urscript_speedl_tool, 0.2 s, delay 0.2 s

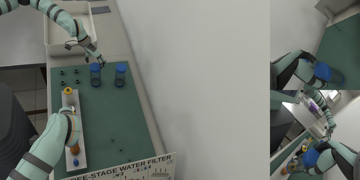R -139 666 302, 0 100 0, -16 0 99, 50, tips 14 8 105, 17 71 105, 3 70 105. L -95 805 709, 0 100 0, -94 0 35, 66, tips 13 0 104, 18 -78 105, 4 -79 105. Base. Camera 985, 11 81 57, 99 -14 0

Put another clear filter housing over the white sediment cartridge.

speedl(in_tool([-0.004, 0.002, 0.030, 0.00, 0.00, 0.00]), a=5) # right
rq_move(143) # right
set_thumb([0.000, 0.000, 0.000]) # right
set_index([0.000, 0.000, 0.000]) # right
set_middle([0.000, 0.000, 0.000]) # right
speedl(in_tool([-0.002, -0.002, 0.026, 0.00, 0.00, 0.00]), a=5) # left
rq_move(46) # left
set_thumb([0.000, 0.000, 0.000]) # left
set_index([0.000, 0.000, 0.000]) # left
set_middle([0.000, 0.000, 0.000]) # left
set_base([0.000, 0.000, 0.00])
